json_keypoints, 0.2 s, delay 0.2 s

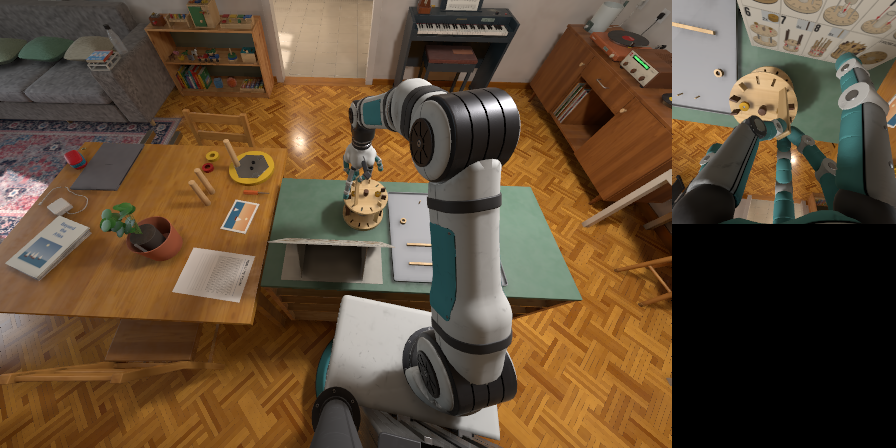R 605 246 329, 0 -1 -100, 56 83 0, 3, tips 0 -9 146, 90 -29 145, 6 8 147, -6 8 147, -89 -29 145. Base. Camera 10 202 995, 50 10 -86, 20 -98 0
{"arm": {"points": [605.2, 246.7, 449.5, 598.6, 236.5, 329.5, 611.6, 255.7, 329.4], "thumb": [0.0, -8.6, 146.2], "index": [89.7, -28.9, 145.3], "middle": [5.9, 8.3, 146.6], "ring": [-6.0, 8.2, 147.2], "little": [-89.3, -28.8, 144.6]}, "base": [0.0, 0.0, 0.000]}

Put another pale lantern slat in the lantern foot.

{"arm": {"points": [609.3, 251.0, 445.9, 603.5, 242.1, 325.9, 614.8, 258.6, 325.8], "thumb": [0.0, 5.2, 137.4], "index": [89.6, -28.8, 145.4], "middle": [-1.3, -1.7, 139.3], "ring": [1.2, -1.4, 140.7], "little": [-89.4, -28.8, 144.6]}}
